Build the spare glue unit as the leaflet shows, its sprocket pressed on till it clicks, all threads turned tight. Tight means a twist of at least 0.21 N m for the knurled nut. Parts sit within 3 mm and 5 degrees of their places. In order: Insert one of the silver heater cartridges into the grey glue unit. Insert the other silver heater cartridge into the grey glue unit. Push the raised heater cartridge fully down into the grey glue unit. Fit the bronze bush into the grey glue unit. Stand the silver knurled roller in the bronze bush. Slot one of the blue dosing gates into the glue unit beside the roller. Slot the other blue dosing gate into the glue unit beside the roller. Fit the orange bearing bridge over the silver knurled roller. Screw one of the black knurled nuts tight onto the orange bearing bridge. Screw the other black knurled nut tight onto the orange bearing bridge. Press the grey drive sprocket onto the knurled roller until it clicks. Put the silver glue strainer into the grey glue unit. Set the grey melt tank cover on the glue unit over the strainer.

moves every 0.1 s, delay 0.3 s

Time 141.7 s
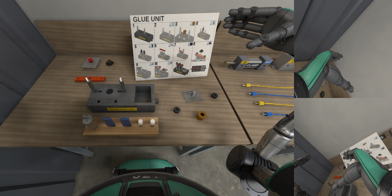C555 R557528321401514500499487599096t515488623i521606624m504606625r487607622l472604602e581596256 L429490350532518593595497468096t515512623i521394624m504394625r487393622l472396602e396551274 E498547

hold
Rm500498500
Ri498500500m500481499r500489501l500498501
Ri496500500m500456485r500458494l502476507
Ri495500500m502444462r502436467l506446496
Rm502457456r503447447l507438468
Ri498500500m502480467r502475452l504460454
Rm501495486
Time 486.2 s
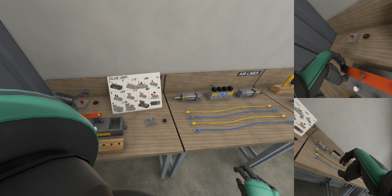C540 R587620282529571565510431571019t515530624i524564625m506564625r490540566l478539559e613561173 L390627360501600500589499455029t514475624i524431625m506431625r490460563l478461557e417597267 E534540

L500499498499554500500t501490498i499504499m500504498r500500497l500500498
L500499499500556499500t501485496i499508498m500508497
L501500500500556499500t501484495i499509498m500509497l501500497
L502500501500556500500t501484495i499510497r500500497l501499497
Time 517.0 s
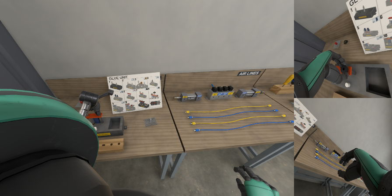C540 R587621282529571565510431571019t515530624i524564625m506564625r490540566l478539559e613561172 L423626364499600499554500416021t515472624i524436625m505435625r490457556l478458551e427603262 E534540

L501501500499556499500m501509497
L501501500500556499500e478477526
L501501500500555499500
L501501500499555499500
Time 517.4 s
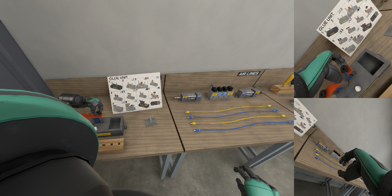C540 R587620283529571565510431571019t515530624i524564625m506564625r490540566l478539559e614561173 L423626364499600500474499403020t515471624i524436625m505435625r490457556l478458551e410591259 E534540

L501501500499556499500
L501500500499552499500
L500498500500532500500
L501495500500512500500
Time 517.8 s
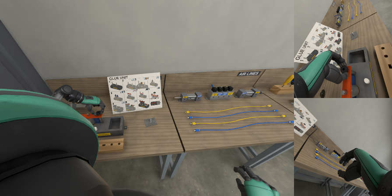C540 R587621283529571565510431571019t515530624i524564625m506564625r490540566l478539559e614561173 L423626364500600500407500463021t514472624i524437625m506436625r490457556l478458551e401579278 E534540

hold
hold
L501500500t500485496i499506498m500505498
L502503499500496500500t500495499i500502499m500502499
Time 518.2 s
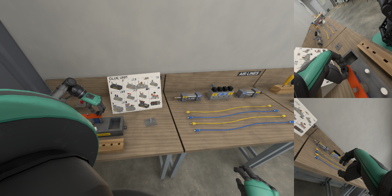C540 R587621282529571564510431571019t515530624i524564625m506564625r490540566l478539559e613561172 L423625364500600501400500501021t516473625i524437625m506436625r490457556l478458551e401575285 E534540

L502504499500477500500t500501500i500499500m500499500
L502503499500456501500t500501500i500498500m500498500
L501503499500446501500t501500499i500497500m500497500
L500501499500444500500t502500499i500497500m500497500
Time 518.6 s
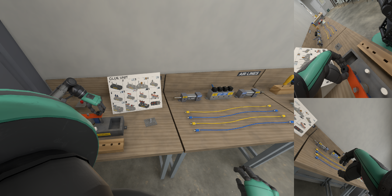C540 R587621282529571565510431571019t515530624i524564625m506564625r490540566l478539559e614561173 L423626364500600501400500495022t515474625i524437625m506436625r490457556l478458551e401578282 E534540

L500500499501444500500t502502499i500495500m500495500r500501501l500501501
L500500500501443500500r500501502
L500500500501443500500t500501500r500502506l501502505e523523476
L499499501501444500500i499498500r500501504l501501504
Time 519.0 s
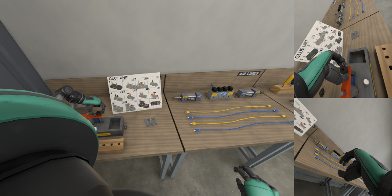C540 R587621282529571565510431571019t515530624i524564625m506564625r490540566l478539559e614561172 L424627364499600500425499434027t515476624i524434625m506434625r490457556l478458551e403584268 E534540

L499499501501444501500r500503504l501502504
L499499501501443501500t500498500i500502500m500503500r500501506l500501505
L499499500501443501500t499496500i500503500m500505500l500500504
L500498500501451501500
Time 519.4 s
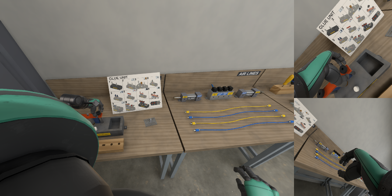C540 R587620282529571565510431571019t515530624i524564625m506564625r490540566l478539559e613561173 L423626364500600499508499400033t516478624i524430625m506430625r490459561l479460555e416596258 E534540

L500499500500489501500t500496500i500504500m500503500
L500501499499531501500m500500499
L499501498499551500500t500497500i499500500m500503499r500500499
L499500499500555500500t500490498i499503499m500506498r500500497l501500498
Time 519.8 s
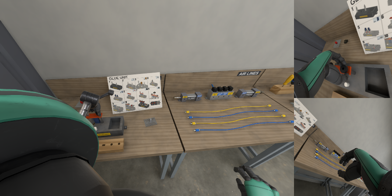C540 R587621282529571565510431571019t515530624i524564625m506564625r490540566l478539559e613561172 L424626364500600500570500429027t515474624i524432625m506432626r490460566l478461559e428603264 E534540

L500500500500556500500t500482495i499507498m500510497
L501500500500556499500t500482494i499508497m500510496r500500497l501500497
L501500500500556499500t500481494i499509498m500512496r500500497
L500500500500555499500t501481494r500500497l501500498
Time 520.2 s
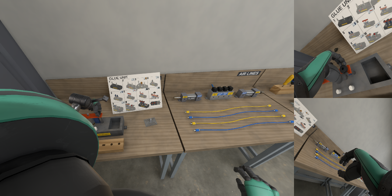C540 R587620283529571565510431571019t515530624i524564625m506564625r490540566l478539559e614561173 L424627364499600499515499401024t516472624i523433625m506433625r490460565l479461559e416596259 E534540

L500499500500555499500r500500497l500500498e487481536
L501499501500556499500t500485496i500505499m500508498
L501499501499556499500t500495499i500501499m500503499r500500501l500500501
L501499501499548499500t499500500i500499500m500499500
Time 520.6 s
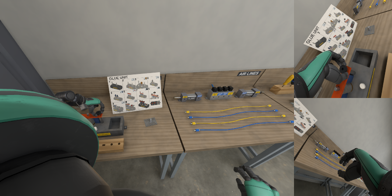C540 R587620282529571565510431571019t515530624i524564625m506564625r490540566l478539559e614561173 L423627364499600500438499422021t515472624i523436624m506435625r490460562l479461556e402584264 E534540

L501499501500510499500t499500500i500498500m500498500
L502500500500468500500t499500499i500497500m500497500
L501500498500448501500t499500499i500497500m500496500
L500499498500444500500t500500499
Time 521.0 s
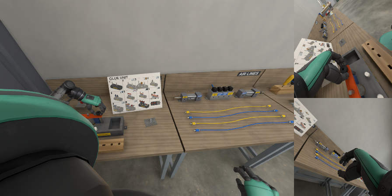C540 R587621282529571565510431571019t515530624i524564625m506564625r490540566l478539559e614561172 L423627364500600500401500489024t517474625i524436624m506435625r490460561l479461556e400576282 E534540

L500500499501444500500
L501500501501444500500
L501499501501444500500i500499500m500499500r500500502l500500501
L500499501501443500500t500501500i500498500l500500502e528528488
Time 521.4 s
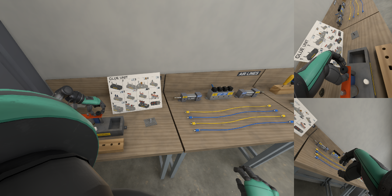C540 R587621283529571565510431571019t515530624i524564625m506564625r490540566l478539559e614561173 L423627364500600500425500433029t515476624i523433624m506431625r490460562l479461556e401582268 E534540

L500499501501443501500t500501501i500497501m500499500r500500502
L500499501501443501500t500499501i500500501m500502500r500500503l500500502
L500498501501443501500t500496500i500503500m500505500l500500502
L500498500501451501500t500495500i500505500
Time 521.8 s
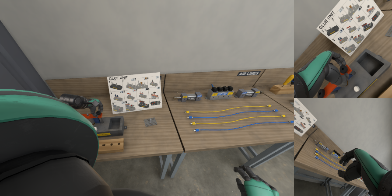C540 R587621282529571565510431571019t515530624i524564625m506564625r490540566l478539559e613561172 L423627364500600499498499400030t515476624i523432624m506430625r490460563l479461557e409591257 E534540

L501499500500490501500i500501500m500501500
L501500500499531501500t501490498i500503499m500503498r500499498l500500498
L500500499499551500500t502483495i499507498m500507497r500500497l501500497e463477477
L500500499500555499500t502480493i499509497m500509496
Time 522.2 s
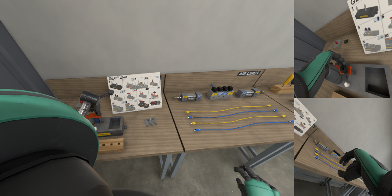C540 R587620282529571565510431571019t515530624i524564625m506564625r490540566l478539559e613561172 L423626364500600500570500429025t515474624i524434625m506433625r490460566l479461560e424601264 E534540

L501500500500556499500t501482494r500500497l501499497
L502500501500556499500t500482494i499511497m499510496r500500497
L502499500500555499500l500500498
L502499500500555499500t501481494i499509498m500509497r500500497l500500498e483479526
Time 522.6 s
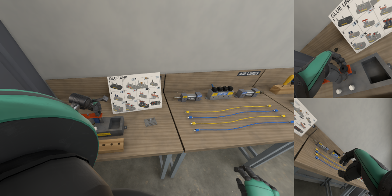C540 R587620283529571565510431571019t515530624i524564625m506564625r490540566l478539559e614561173 L424627364499600499515499401022t516470624i524434625m506433625r491460564l479461557e413593258 E534540

L502499500500556499500
L502499500500556499500t501485496i499506499m501507498
L502499500500556499500t500495499i499502500m500502500r500500501
L502499500499552499500t500500499i500499500m499499500l500500501
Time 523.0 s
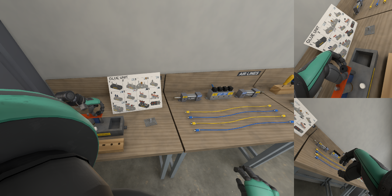C540 R587620282529571565510431571019t515530624i524564625m506564625r490540566l478539559e614561173 L423627364499600500430499428021t515471624i524436625m506435624r491460560l479460554e400580268 E534540

L502499500499533499500t500500499i500498500m499498500
Lt499500500i500497500m500497500
Lt499500500i500497500m500497500
Lm500499500
